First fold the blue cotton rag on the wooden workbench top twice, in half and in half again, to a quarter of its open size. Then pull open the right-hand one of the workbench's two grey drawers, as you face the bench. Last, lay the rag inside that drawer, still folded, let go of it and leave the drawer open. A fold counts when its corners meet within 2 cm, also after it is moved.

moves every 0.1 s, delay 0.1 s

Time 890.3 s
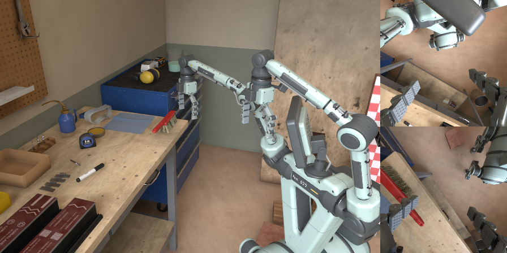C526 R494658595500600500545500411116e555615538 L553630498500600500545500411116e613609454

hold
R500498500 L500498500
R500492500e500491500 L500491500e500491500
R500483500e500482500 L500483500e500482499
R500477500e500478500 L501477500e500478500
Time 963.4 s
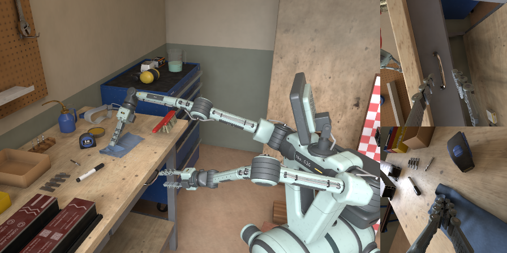C526 R410687579465573442507564577002e509646579 L470718553419533548532594490045e555648464

R500502500
R500502500
R500501500501500500500
R500499498505499501500
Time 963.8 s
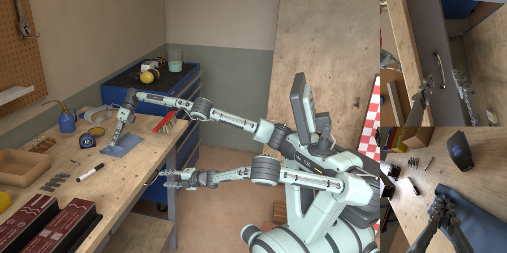C526 R410687579465573442507564577002e509646579 L470718553419533548532594490045e555648464

R501496497510498502500
R502493495516497503500
R503491494521496504500
R504490492523495504500
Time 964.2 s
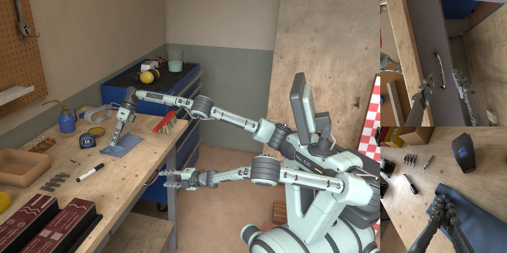C526 R411686578464580452503553585002e510640571 L470718553419533548532594490045e555648464

R504491492524495504500
R504493492523491503500
R504494492521487501500
R504496493519485500500
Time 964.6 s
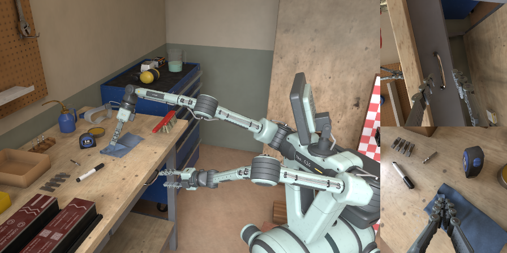C526 R413682574462590478491520598002e513632552 L470718553419533548532594490045e555648464

R504497492518483500500
R505498492518482500500
R505498492518483500500
R504498492517484500500e508497478
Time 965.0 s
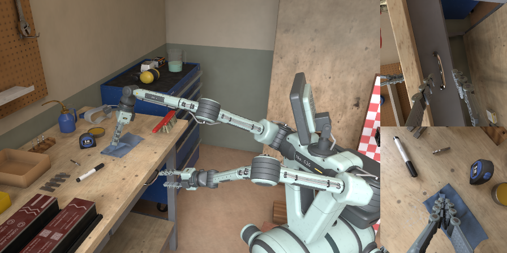C526 R414680571465593495466492594002e515631542 L470718553419533548532594490045e555648464

R504498493515485500500
R503498495512488500500
R502499497508492500500
R501500498504496500500
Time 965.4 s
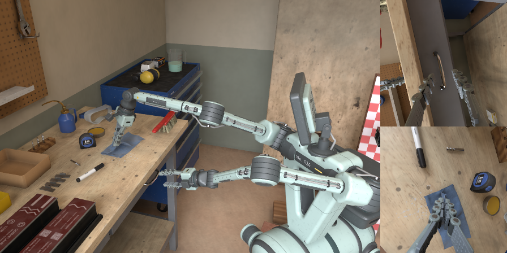C526 R416679568464593509447472580001e518630533 L470718553419533548532594490045e555648464

hold
hold
R501502499503497501500
R504504497506493502500
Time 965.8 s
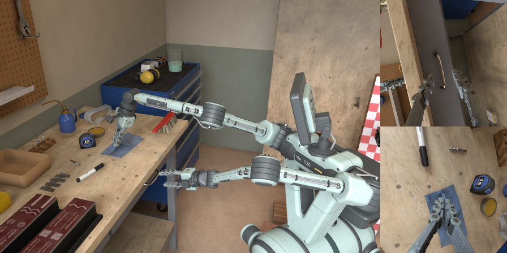C526 R416679567463592511444469577001e518631531 L470718553419533548532594490045e555648464

R507505494510490502500
R509506493513487502500
R509509493514486503500
R508510493513486504500
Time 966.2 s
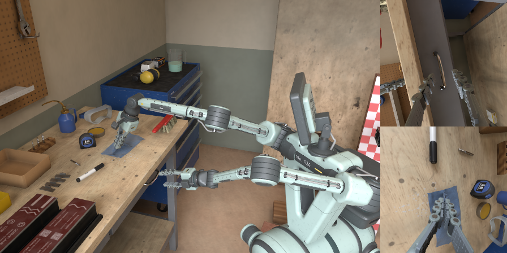C526 R419682565458589518435457563001e523630522 L470718553419533548532594490045e555648464

R508512494512488504500
R507513495511490504500
R506511496508493504500
R504508497506495503500
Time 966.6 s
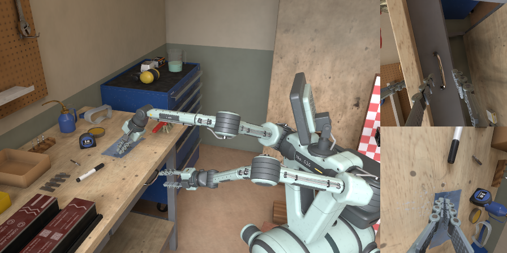C526 R423687563449582525429443540001e530631510 L470718553419533548532594490045e555648464

R502504499
R501502499501499500500
hold
hold
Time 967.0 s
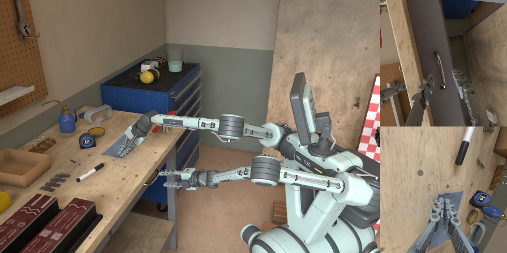C526 R424689562445579527428439534001e533631507 L470718553419533548532594490045e555648464

hold
R500500500500500500516
R500499500
R500497500
R500496500
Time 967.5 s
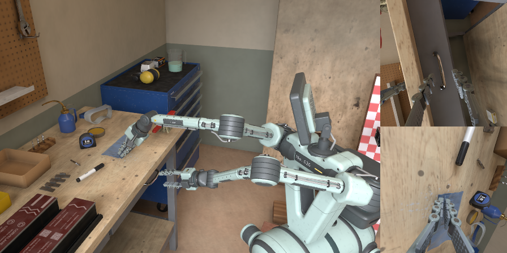C526 R424689562445579527428439534006e533631507 L470718553419533548532594490045e555648464

R501497500
R501497500
R501496499
R505490497
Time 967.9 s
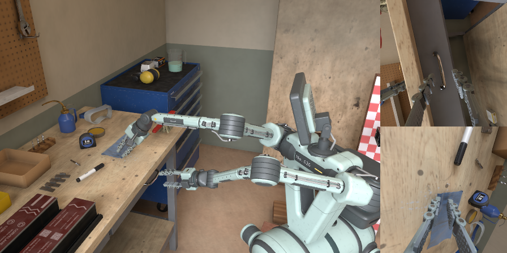C526 R424687562445579527428439534018e533630507 L470718553419533548532594490045e555648464

R509484497500501500500
R511483505498505498500
R510486513495509495500
R507492522492515492500
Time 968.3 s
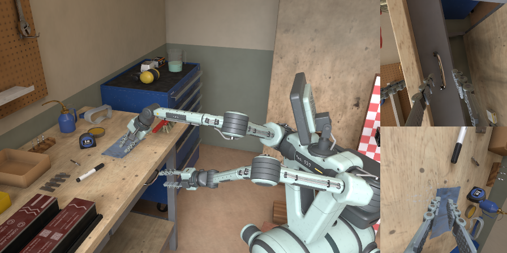C526 R428681563448581528429441539018e536628506 L470718553419533548532594490045e555648464

R506496529490520490500
R506498532489522488500
R507497532489522488500
R508499532489522489500
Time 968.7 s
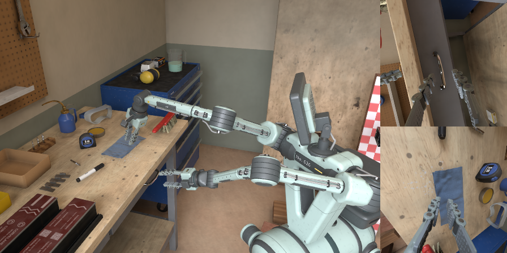C526 R431678575471592527437460567018e526629518 L470718553419533548532594490045e555648464

R508500531489522490500
R510503532488522491500
R511506533488522493500
R512509532488521495500
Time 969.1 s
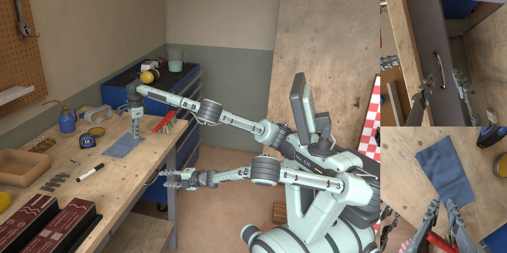C526 R435679589493598516460482590018e516630539 L470718553419533548532594490045e555648464

R512510529488519497500
R509508522491515498500
R506505514495510499500
R503503506498505499500
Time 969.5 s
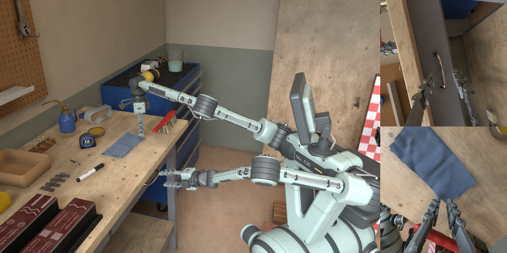C526 R439683601500600502484498599018e512632556 L470718553419533548532594490045e555648464

hold
hold
hold
hold
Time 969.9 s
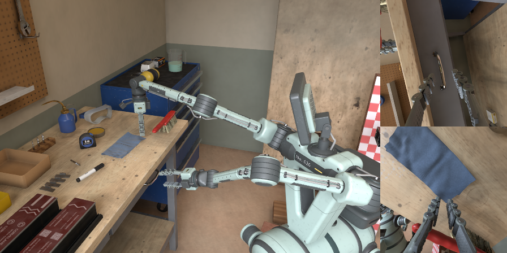C526 R440683602501600501487499599018e512633558 L470718553419533548532594490045e555648464

R500500500
R497499498500502501504
R493499495500505503500
R487499491500509505500
R482498487500514506500
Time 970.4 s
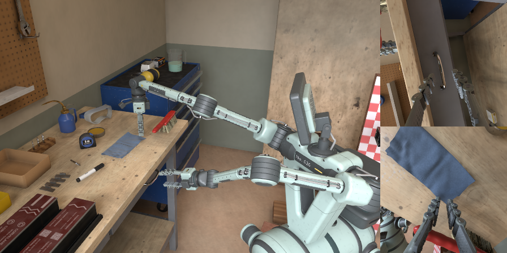C526 R439683600499600501490499600019e512633557 L470718553419533548532594490045e555648464

R478499484500517507500
R476501482501519508500
R476503482501519508500
R479505483501517507500
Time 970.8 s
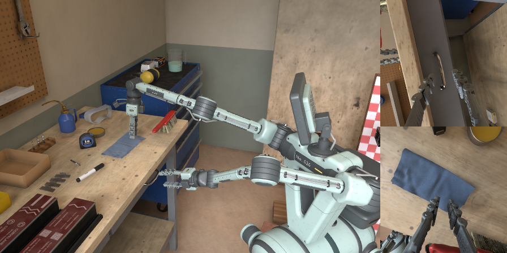C526 R429683594489599503515499599022e511634554 L470718553419533548532594490045e555648464

R484507487501514505500
R489505490501510504500
R493503494501506503500
hold
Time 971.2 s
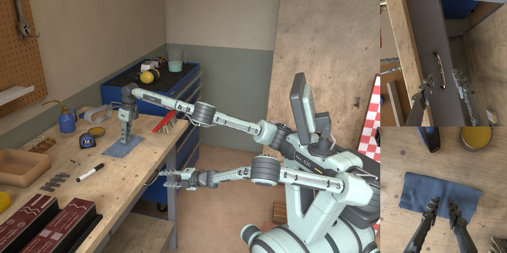C526 R422685588482598508536499593022e510638550 L470718553419533548532594490045e555648464

hold
hold
hold
R499505499
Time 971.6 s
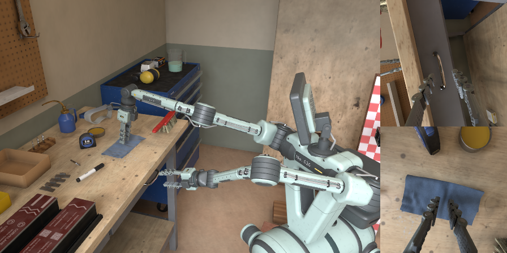C526 R421685587481598509538499592022e510638549 L470718553419533548532594490045e555648464

R498511499
R499512499
R500509499
hold
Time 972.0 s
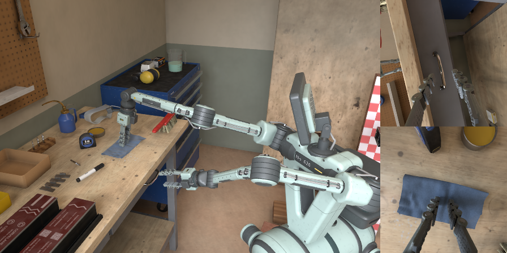C526 R421689587481598509538499592022e510639548 L470718553419533548532594490045e555648464

R500502500
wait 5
R500503500500500500490
R500503500500500500490
R500503500500500499490
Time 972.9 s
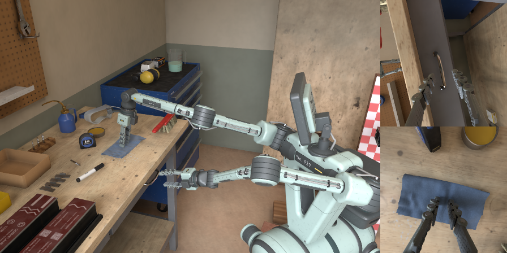C526 R421690587481598509538499592022e510640547 L470718553419533548532594490045e555648464

hold
R500503501500500500491
R500503501500500500494
R500502501500500500495
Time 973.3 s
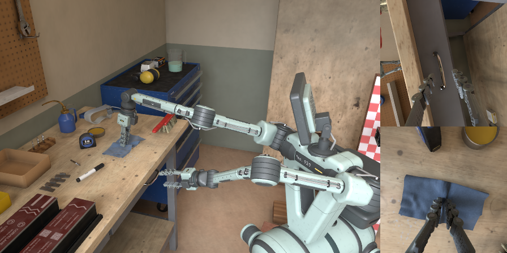C526 R421690587481598508538499592008e510640547 L470718553419533548532594490045e555648464

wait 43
R499502500
hold
hold
hold
R500503500
hold
